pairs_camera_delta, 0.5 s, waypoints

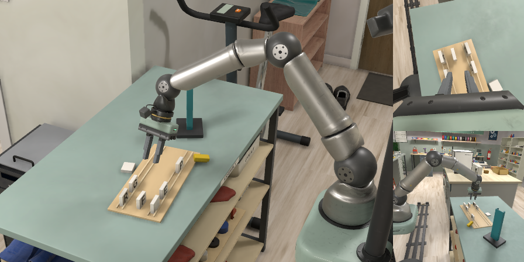R -138 80 1830, -24 95 19, -85 -30 43, 28. Base. Camera 1192, 1 -84 -54

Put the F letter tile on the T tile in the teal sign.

position x=-23 y=+88 z=-29 rotation rx=-1.9 ry=-9.4 rz=-5.7 | base forward=+0 left=+0 turn_left=+0.0
